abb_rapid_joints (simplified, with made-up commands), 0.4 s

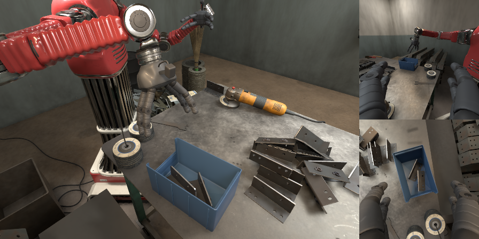R joints 87 97 -75 115 -107 90 -21, 396 -596 264, 24 -31 -92, -78 -62 0, 126, tips 19 -74 146, 18 74 147, -18 74 146, -18 -74 147. L joints 48 17 -14 88 -66 93 -145, 500 50 365, -28 -96 -7, -96 28 -4, 126, tips 18 74 147, 18 -74 147, -18 -74 147, -18 74 147. Torso joints 437. Camera 443 -1013 575, -4 80 -60, 100 2 -3
T_ROB_R: MoveAbsJ [87.2,96.9,-74.8,115.0,-107.0,89.8,-21.5], v10, fine, tool0;
T_ROB_R: g_MoveTo 126.1;
T_ROB_R: Set_thumb [18.9,-73.8,146.3];
T_ROB_R: Set_index [18.4,74.2,146.7];
T_ROB_R: Set_middle [-18.4,74.1,146.4];
T_ROB_R: Set_ring [-18.4,-74.2,146.6];
T_ROB_L: MoveAbsJ [48.2,16.5,-13.5,87.5,-65.6,93.0,-144.9], v10, fine, tool0;
T_ROB_L: g_MoveTo 126.1;
T_ROB_L: Set_thumb [18.4,74.0,146.6];
T_ROB_L: Set_index [18.4,-74.1,146.5];
T_ROB_L: Set_middle [-18.4,-74.1,146.5];
T_ROB_L: Set_ring [-18.4,74.1,146.5];
Set_torso [437.1];

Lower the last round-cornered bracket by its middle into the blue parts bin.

Stop;
